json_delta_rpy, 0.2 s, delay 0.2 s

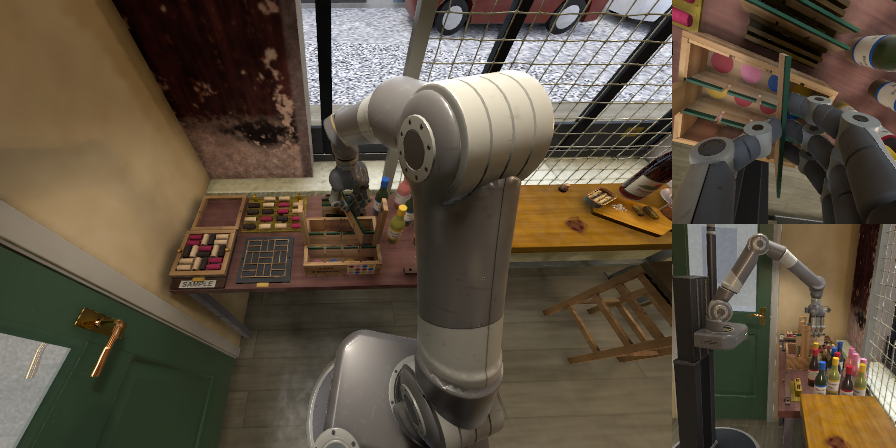R 541 220 1056, 2 -9 -100, 51 -85 9, 0, tips 0 -12 175, 30 9 177, 0 8 178, -30 8 178. Base. Camera 13 170 1665, 59 11 -80, 18 -98 0

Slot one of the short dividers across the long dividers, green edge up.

{"arm": {"position": {"x": -7.8, "y": -11.0, "z": -10.7}, "rotation": {"roll": -0.5, "pitch": 0.0, "yaw": -5.3}}}
